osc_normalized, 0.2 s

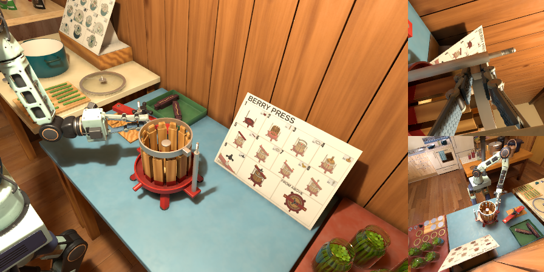R 488 36 210, 81 -59 2, -1 2 100, 17. Base. Camera 79 -570 787, 58 48 -66, 68 -73 7

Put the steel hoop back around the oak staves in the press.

[0.000, 0.000, -0.069, 0.000, 0.000, 0.000, 0.87, 0.000, 0.000, 0.000]
